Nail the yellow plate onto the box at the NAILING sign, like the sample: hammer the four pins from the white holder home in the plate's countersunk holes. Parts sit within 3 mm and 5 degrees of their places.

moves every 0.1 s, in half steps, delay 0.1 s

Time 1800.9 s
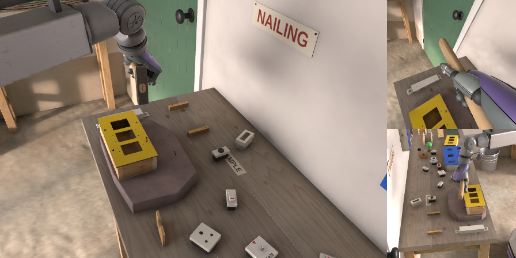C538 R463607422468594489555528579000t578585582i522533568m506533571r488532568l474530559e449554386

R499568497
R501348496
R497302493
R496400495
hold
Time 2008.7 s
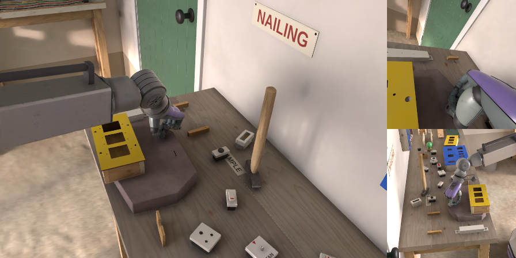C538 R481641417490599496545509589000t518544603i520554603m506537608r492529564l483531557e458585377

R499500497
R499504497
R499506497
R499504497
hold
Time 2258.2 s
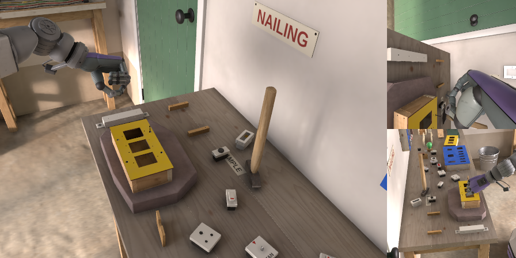C538 R457612421555572458560501580000t517542603i520551602m507532571r492529564l483531557e405570395

R479514491478506469500
R483524493476504467500
R487526494476504467500
R489528495475504469500
R489530495477504470500
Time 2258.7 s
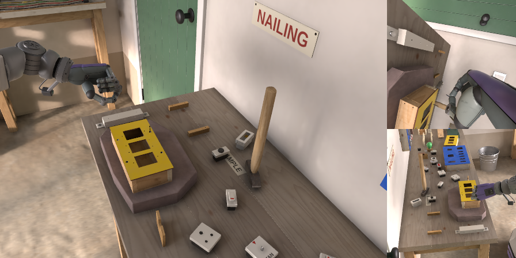C538 R453616419569545443564499577000t517542603i520551602m507532571r492529564l483531557e394584401

R489528495477502473500
R491522496482502476500
R495514497488502485500
hold
R499500497498500499500
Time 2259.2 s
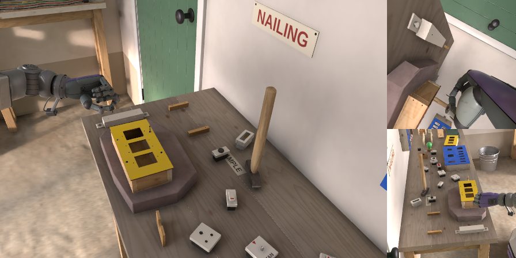C538 R451621418574522437565499576000t517542603i520551602m507532571r492529564l483531557e389599405

hold
hold
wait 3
Rt502511493i503489491
Rt503515489i504486487
Rt503516489i504485487
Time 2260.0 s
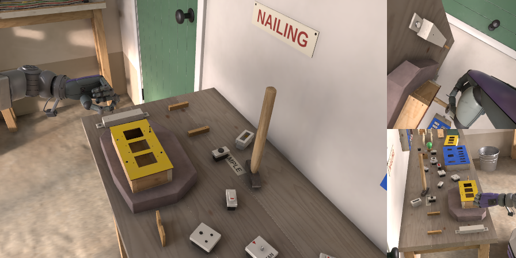C538 R451621418574522437565499576000t517542603i520551602m507532571r492529564l483531557e389599405

Rm500500499
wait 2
Rm499501507
Rm499503510
Rm499503510
Rm499504510
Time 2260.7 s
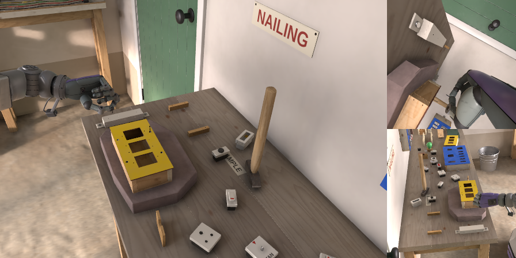C538 R451621418574522437565499576000t517542603i520551603m506534578r492529564l483531557e389599405

Rm499504509
Rm499505509
Rm500506509
Rm500506509
Rm500507509
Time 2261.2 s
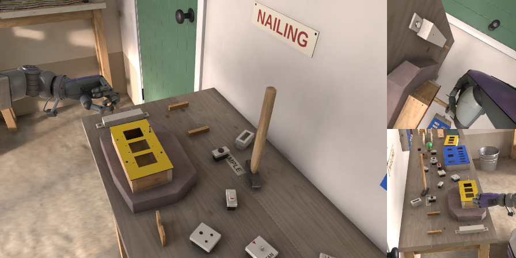C538 R451621418574522437565499576000t517542603i520551603m506540591r492529564l483531557e389599405

hold
hold
Rm500494500
Rm499506507
Rm499508508
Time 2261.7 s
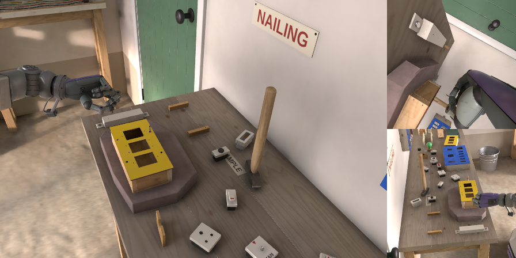C538 R451621418574522437565499576000t517542603i520551603m506542597r492529564l483531557e389599405

Rm499509508
Rm500506506
Rm500504505
Rm500503504
Rm500503504
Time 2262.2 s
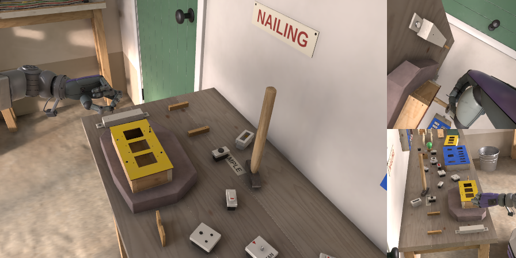C538 R451621418574522437565499576000t517542603i520551603m505553608r492529564l483531557e389599405

Rm500503504
Rm500503504
Rm500503503
Rm500503503
Rm500502503
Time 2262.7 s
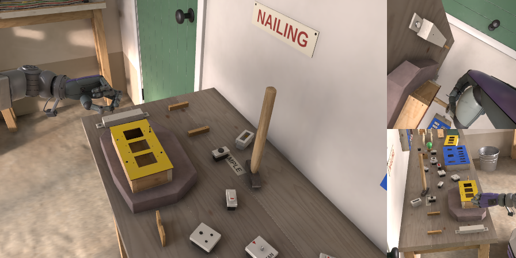C538 R451621418574522437565499576000t517543603i520551603m505558613r492529564l483531557e389599405

Rm500502503
Rt503510494i503489491m500494497r499501507l500500507
Rt501502499i501496496m502477471r499502513l500502513
Rt501503499i501495496m502477471r500501508l500501509
Rr500500501l501501503
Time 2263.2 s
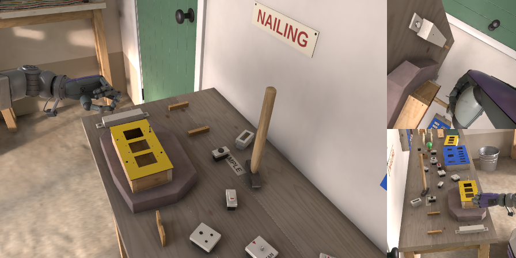C538 R451621418574522437565499576000t517543603i520551603m505544601r491530574l482531566e389599405

Rr500499496l501500498
Rm500498496
Rm500498496r500500497l501500498
Rm500498496
Rm500498496r500500498
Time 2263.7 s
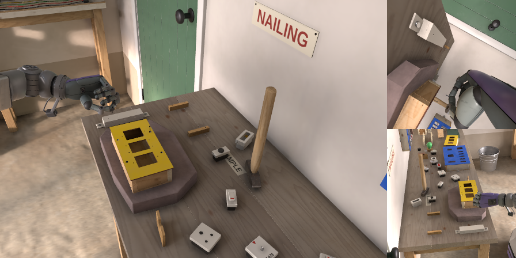C538 R451621418574522437565499576000t518542603i521551603m506535585r492530572l482531564e389599405

Rm500498496
hold
Rm500500497
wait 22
Rm500500499l501499500
hold
hold
hold
Rl501499501
hold
hold
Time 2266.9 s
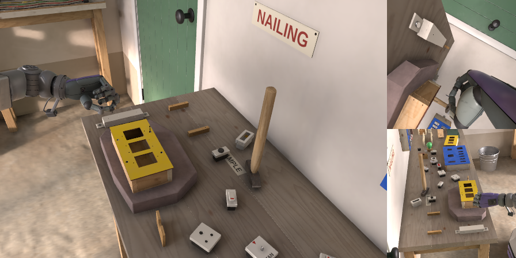C538 R451621418574522437565499576000t518542603i521551603m506534578r492530571l483529563e389599405

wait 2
Rt500500499i500497497m500502508r499501506l499503507
Rt500502498i500495496m500501505r500501503l500503504
Rm500500501r499500500l500502502
Rm500499496r500499496l501501498
Rr500499496l501500498
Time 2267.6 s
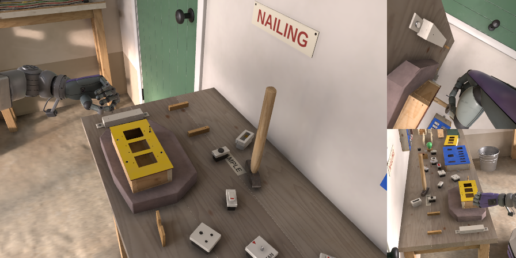C538 R451621418574522437565499576000t517542603i520551602m506535582r491531574l482531567e389599405

hold
hold
hold
Rm500500499r500500498l501500499
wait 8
Rl502499500
hold
hold
Rl501499501
hold
Rl501500502
hold
hold
hold
Rt500501500i500497498m500502507r499501506l499503506
Rt501502499i501496497m500501504r500500503l500503504
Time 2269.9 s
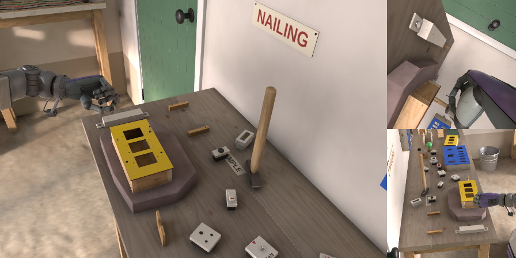C538 R451621418574522437565499576000t517541603i520551602m506534579r492530571l483529564e389599405

Rm500500501r500499500l500502501
Rm500499497r500499496
Rm500499496l501500497
hold
Rr500500497
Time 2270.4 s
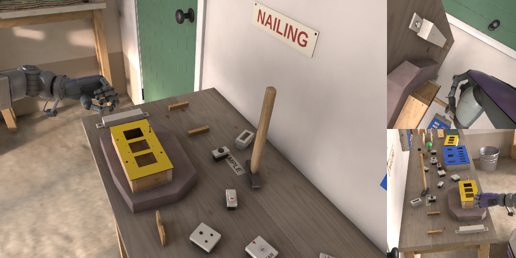C538 R451621418574522437565499576000t518542603i523550602m506534581r492530573l482531565e389599405

hold
hold
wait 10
R504492498506500506500
R506484499510498514500
R510476499518498524500
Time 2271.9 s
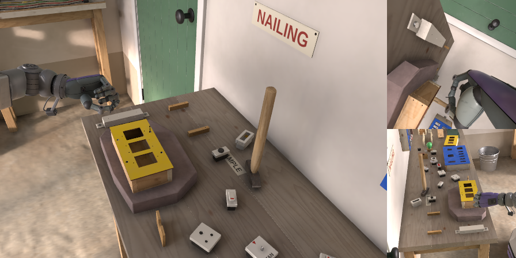C538 R451620418574525437565499576000t518542603i523550602m506534579r492530571l482531564e389598405

R510470499522498529500
R512468500523498530500
R512466500525496531500
R513468502525496531500
R515472503525496531500
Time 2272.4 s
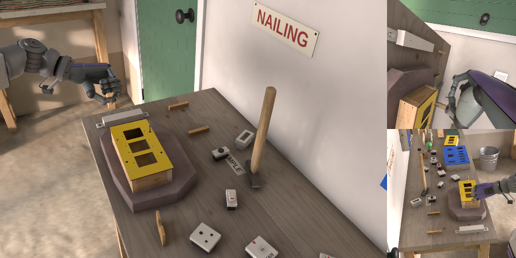C538 R453614419565553446563501578000t518542603i523550602m506534579r492530571l482531564e395582401

R521480504523496530500
R526486508522494531500
R529492510522492531500
R531496511522490531500
R532498509522490531500
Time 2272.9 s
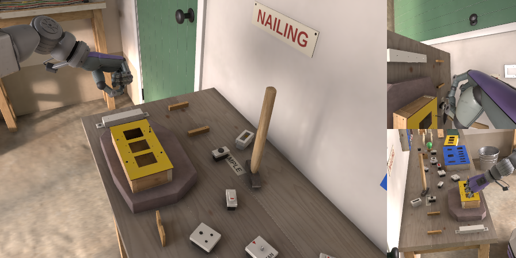C538 R459612422550578462559502581000t518542603i523550602m506534579r492530571l482531564e406569395

R534496510522490531500
R535496509522492531500
R534498506521490533500
R538498501520488532500
R542498491520484532500
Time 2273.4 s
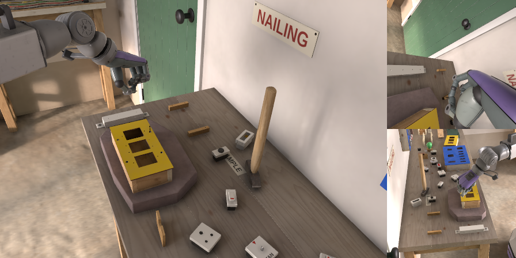C538 R466612425528594481551502586000t518542603i523550602m506534579r492530571l482531564e424564389

R546500478517480528500
R550502464514476526500
R556506451511472524500
R557510442509470523500
R554518440504470519500
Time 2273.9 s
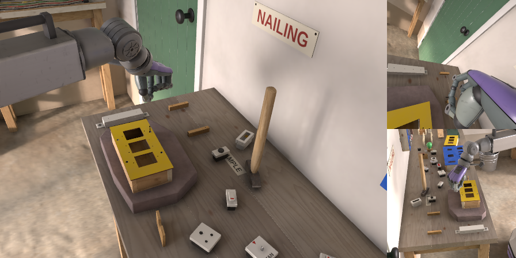C538 R478614419508600496533501594000t518542603i523550602m506534579r492530571l482531564e447563378

R551526440501472517500
R545534443496476514500
R538540446493482510500
R533546450490484508500
R531548453489486505500
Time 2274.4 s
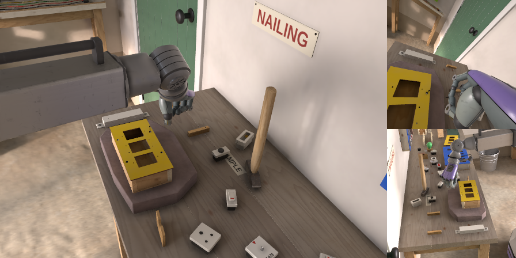C538 R489622405497600495513506599000t518542603i523550602m506534579r492530571l482531564e469568366

R524546463492488504500
R514546471493492503500
R505540484496496502500
R501540491
R498536496
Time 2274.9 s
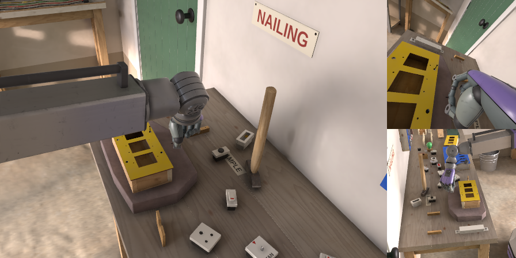C538 R494634398494599489505511599000t518542603i523550602m506534579r492530571l482531564e477577362

R498534496
R497528498
R497522498
R498514499
R499510497
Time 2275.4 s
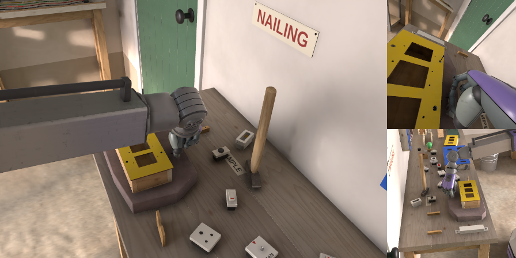C538 R493642397494599489505511599000t518542603i523550602m506534579r492530571l482531564e477585362

R499504497
hold
hold
Rm500500499
Rt500501500i498499499m500500501r500500501l501500502
Rt500497501i497505501m500501505r500501503l500500504
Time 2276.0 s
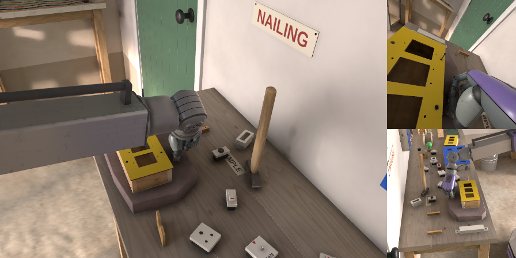C538 R493643397494599489505511599000t518542603i523550602m506534579r492530571l482531564e477586362

Rt500494503i497509502m500502507l500501506
Rt500494501i498510502m500502506r499501503l500501506
Rr499501503l500501502
Ri499503500l500501502
Rr500500501
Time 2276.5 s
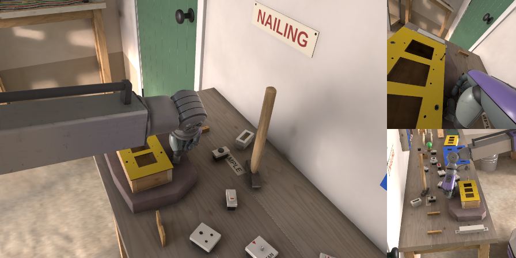C538 R493643397494599489505511599000t517535604i519561604m506536586r491532577l481532570e477586362

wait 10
R499496497500498500500
R501492498500496500500
R502488497500490500500
R502488494500482500500
R501486491500474500500
R501486491500470500500
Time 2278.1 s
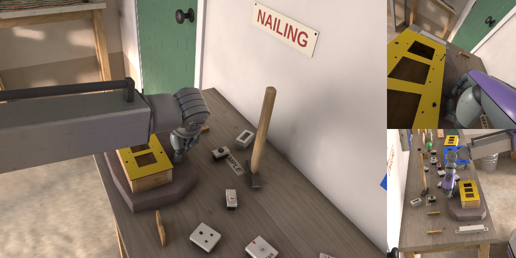C538 R494641397495599488498512599000t517535604i519560604m506536586r491532578l482532570e479585363

R502486494500476500500
R501490496500482500500
hold
hold
hold
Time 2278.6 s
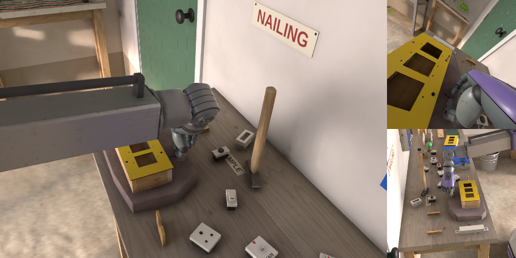C538 R494639396497599487480512597000t517535604i519560604m506536586r491532578l482532570e483583363

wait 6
R498500499500504500500
R499504502500510500500
R498508503501518498500
R498512503501524498500
R496510502500522500500
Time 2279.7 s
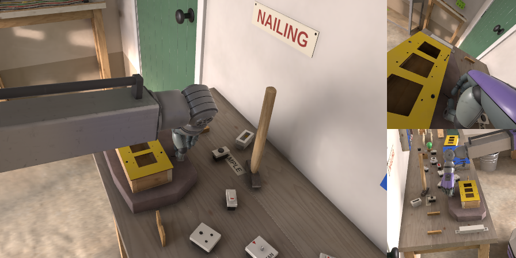C538 R494640397496599488487512598000t517535604i519560604m506536586r491532578l482532570e482584363

R499508502500516500500
hold
hold
hold
R497498498
hold
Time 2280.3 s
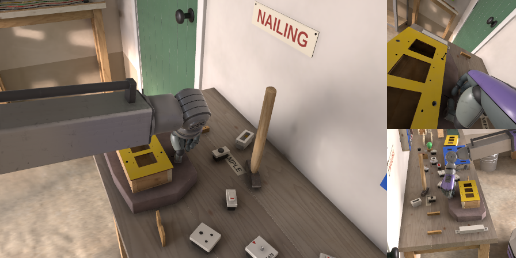C538 R494642397495599488498512599000t517535604i519560604m506536586r491532578l482532570e479586363

R497498498
hold
hold
R498500499
R498504499
R499506497
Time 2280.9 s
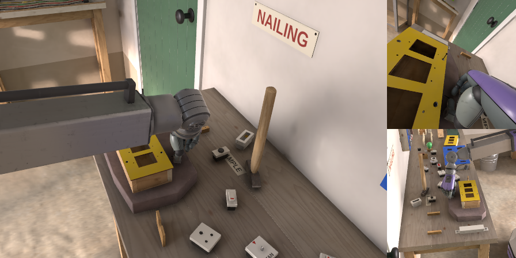C538 R493643397495599488498512599000t517535604i519560604m506536586r491532578l482532570e479586363

R499504497
Ri500500501
hold
R498502496
Ri499501502
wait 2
R499502497500500500500i499501503
Ri499502503
hold
R501502496
hold
Ri499503502
hold
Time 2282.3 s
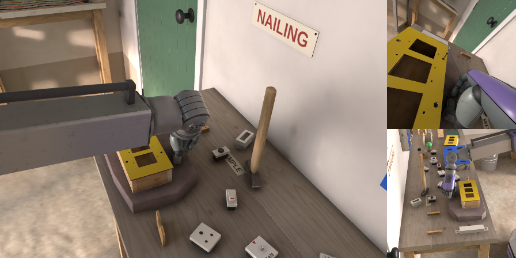C538 R493643398495599489498511599000t517535604i519559604m506536586r491532578l482532570e479586363

Ri499503502
R499502497
Ri499504502
Rt500502500i500500501
Ri500499500
R499504497t501504498i501496498m500499498r500499498l501500499
Rt501507496i502492496m500498496r500499496l502499496
Rt501508496i502492496m500498496r500499496
R499500497t499499502i499503502m500501502r500500501l500501502
R499502497t499497502i499505503l500501502
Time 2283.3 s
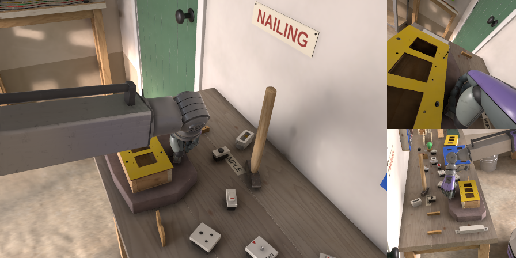C538 R493644397495599488498512599000t518541601i521553601m506534583r491531575l483531567e479587363

hold
R499504497t500497502i499504503l500500502
R499504497t500497502i498505503
Rt500497503
Rt500496503i498506504
Ri498506504
Rt500496503i498507504
R499506497i498507505
Rt500496503i498508505
hold
Rt500496503i497508505
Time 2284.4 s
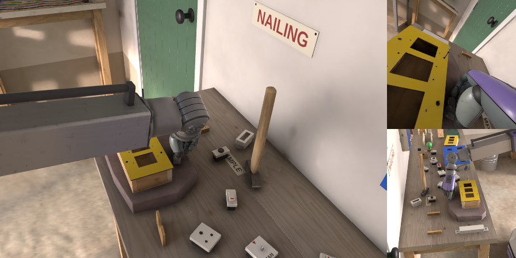C538 R493644397495599489498511599000t517538603i519556602m506536586r491531578l482532570e479587363

Ri497509506
hold
Rt500501501i499500502
R500506500t500503501i500497501
Rt500504500i500497500
R501504498
Rt500503501i500499500
hold
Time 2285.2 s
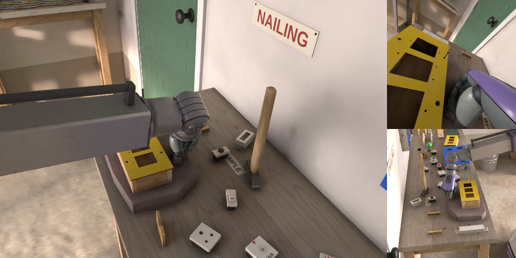C538 R493644397495599489498511599000t517541603i520553602m506536586r491531578l482532570e479587363

hold
Rt500502501
R500506500
hold
R500504500
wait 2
Rt500499500i500498499
Rt501502499i501496498m500499498r500500497l501500499
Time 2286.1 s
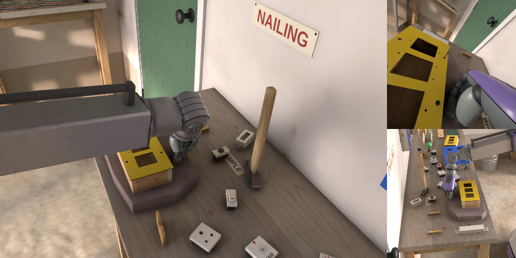C538 R493644397495599489498511599000t517542603i520554603m506536586r491531578l482532570e479587363

Rt501504497i501494496m500498496r500499496l502499496
Rt501505497m500498496r500499496
R498504499t501505498i501495497m500498496r500499496l502499496
Rm500498496r500499496l502500496
Rm500499496r500499496l501499496
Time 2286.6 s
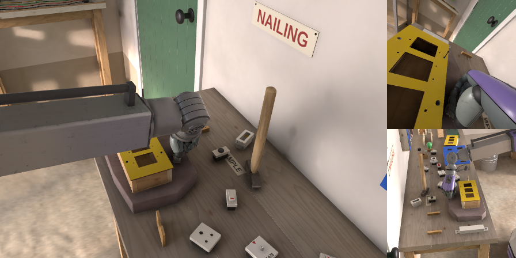C538 R493644397495599488498511599000t518542602i520551601m507534582r492530574l483531565e479587363

Rm500499496r500499496l501499496
R498504499m500499496r500499496l500500497
Rm500499496r500499496
Rm500499496r500499496l500500498
Rm500499496r500499496l500501498
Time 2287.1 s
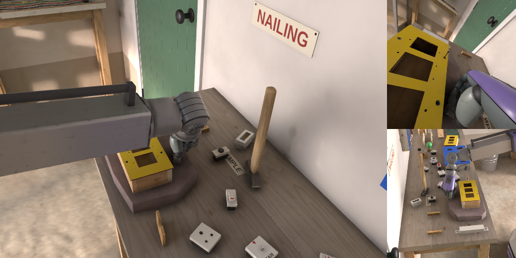C538 R493644397495599489498511599000t518542602i520551601m507532576r492529569l483530560e479587363

hold
Rm500500497r500500497l500501499
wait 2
R498500499m500501498r500501498l501500500
hold
R498496499
R498492499
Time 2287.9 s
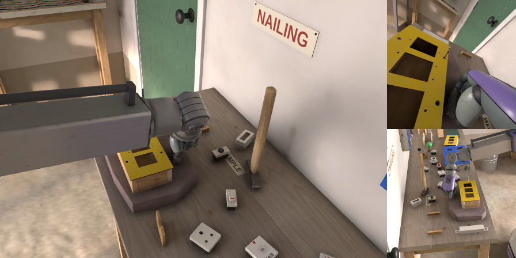C538 R493644397495599488498511599000t518542602i520551602m507532570r492529565l483531557e479587363

R499490497
R499488497
hold
hold
hold
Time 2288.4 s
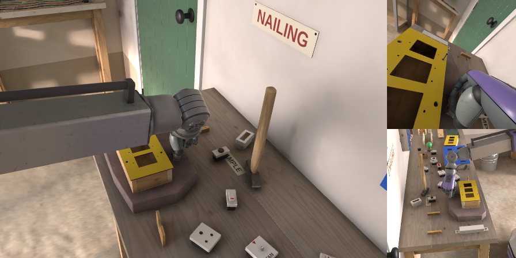C538 R493642397495599488498512599000t518542602i520551602m507532570r492529565l483531557e479585363

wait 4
Rt500506497i501494496r500500498
Rt501506497
Ri501493495
Rt500507496
hold
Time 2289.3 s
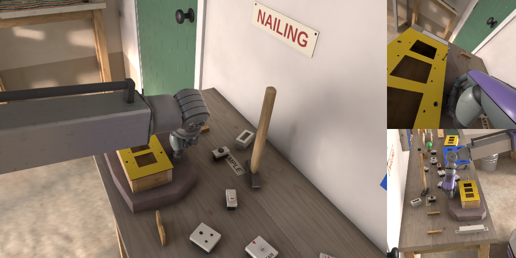C538 R493642397495599488498512599000t518542603i521551602m507532570r492529564l483531556e479585363

hold
Rt502511493i502490492m500500501r499501499l500500502
Rt502515489i503486488
Rl500500501
Rr500500498
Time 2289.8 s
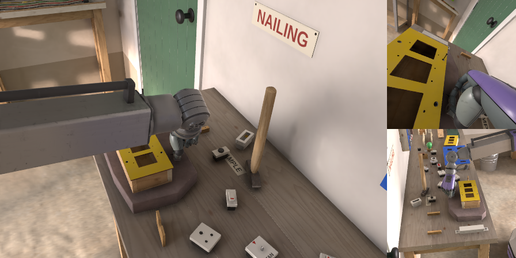C538 R493642397495599488498512599000t517543603i520551602m507532570r492529565l483531557e479585363

hold
Rt503516489l501500500
hold
hold
Rm500500499l501499505
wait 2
Rl502500504
Rl502500504
Rl502500504
Rl502500504
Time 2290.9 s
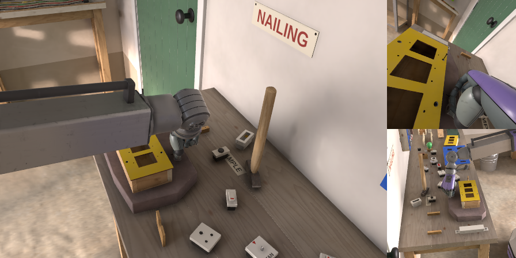C538 R493642397495599488498512599000t517543603i520552602m507532569r493529565l483529561e479586363

Rl502500504
Rl502500504
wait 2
Rt501500500i501497498m499504517r499502513l499504506
Rt501503498i501495496m500502513r499501510l500503503
Rt501505496i501493494m500501505r499500503l501501500
Rm500499496r500499496l502500496
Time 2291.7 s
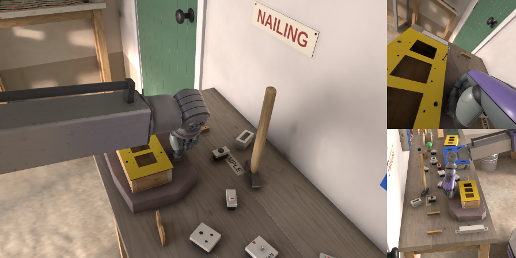C538 R493642397495599488498512599000t518542603i521551602m507534582r492530573l481531569e479586363

hold
Rm500499496r500499496l502500496
Rm500499496r499499496l502500496
hold
Rm500499496r499500497l501500496
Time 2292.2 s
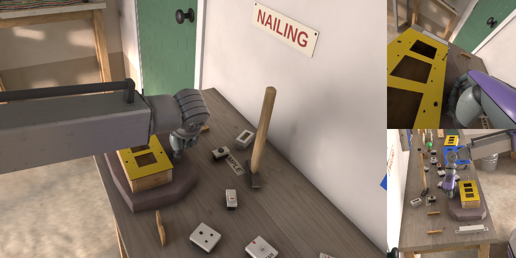C538 R493642397495599488498512599000t518542602i521551602m507533575r492528566l482530562e479586363

hold
Rm500500497r500501498l501500497
hold
hold
Rm500500499l501501498
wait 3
Rt501510494i501489492m500500501l501500501
Rt501514490i502486488
Rt502515490
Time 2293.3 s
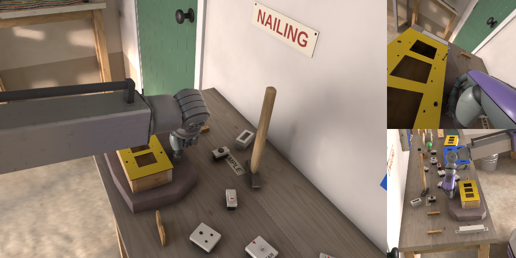C538 R493642397495599488498512599000t518542602i521551602m507532570r492529563l482531557e479586363

Ri503485487m500500499
hold
hold
Rl501500500
hold
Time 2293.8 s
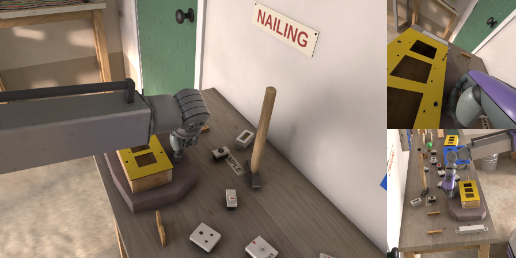C538 R493642397495599488498512599000t517542603i520551602m507532570r492529564l482531557e479586363

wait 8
Rt503516489r499500499l502500505
hold
hold
Rl502500504
Rl502500504
hold
Rl502500504
Rl502500504
